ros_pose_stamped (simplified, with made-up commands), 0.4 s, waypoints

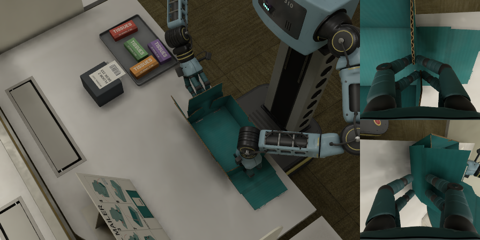R 376 -46 838, 5 73 -68, 2 68 73, 21, tips 18 -19 132, 19 18 131, -19 18 131, -19 -19 131. L 392 251 782, -12 1 -99, 5 100 0, 0, tips 19 -2 126, 19 -16 129, -19 -7 126, -19 8 126. Base. Camera 948 687 2316, -27 -41 -87, -82 57 -2
right_pose: {position: {x: 0.3758, y: -0.0465, z: 0.8378}, orientation: {x: 0.020, y: 0.916, z: 0.399, w: 0.019}}
right_gripper: {position: 0.0211}
right_thumb: {thumb_x: 0.0184, thumb_y: -0.0194, thumb_z: 0.1316}
right_index: {index_x: 0.0186, index_y: 0.0178, index_z: 0.1308}
right_middle: {middle_x: -0.0186, middle_y: 0.0183, middle_z: 0.1306}
right_ring: {ring_x: -0.0186, ring_y: -0.0192, ring_z: 0.1312}
left_pose: {position: {x: 0.3922, y: 0.2508, z: 0.7822}, orientation: {x: -0.027, y: -0.998, z: -0.001, w: 0.060}}
left_gripper: {position: 0.0000}
left_thumb: {thumb_x: 0.0187, thumb_y: -0.0021, thumb_z: 0.1259}
left_index: {index_x: 0.0186, index_y: -0.0159, index_z: 0.1289}
left_middle: {middle_x: -0.0186, middle_y: -0.0070, middle_z: 0.1258}
left_ring: {ring_x: -0.0186, ring_y: 0.0078, ring_z: 0.1263}
base: {forward: 0.0000, left: 0.0000, turn_left: 0.000}

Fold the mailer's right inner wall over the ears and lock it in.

right_pose: {position: {x: 0.3777, y: -0.0067, z: 0.8447}, orientation: {x: 0.013, y: 0.936, z: 0.350, w: 0.041}}
right_gripper: {position: 0.0235}
right_index: {index_x: 0.0186, index_y: 0.0206, index_z: 0.1317}
right_middle: {middle_x: -0.0186, middle_y: 0.0188, middle_z: 0.1307}
right_ring: {ring_x: -0.0186, ring_y: -0.0187, ring_z: 0.1311}
left_pose: {position: {x: 0.3914, y: 0.2380, z: 0.7664}, orientation: {x: -0.026, y: -1.000, z: 0.000, w: -0.001}}
left_thumb: {thumb_x: 0.0193, thumb_y: -0.0121, thumb_z: 0.1194}
left_index: {index_x: 0.0186, index_y: -0.0048, index_z: 0.1254}
left_middle: {middle_x: -0.0186, middle_y: 0.0000, middle_z: 0.1225}
left_ring: {ring_x: -0.0186, ring_y: 0.0003, ring_z: 0.1226}
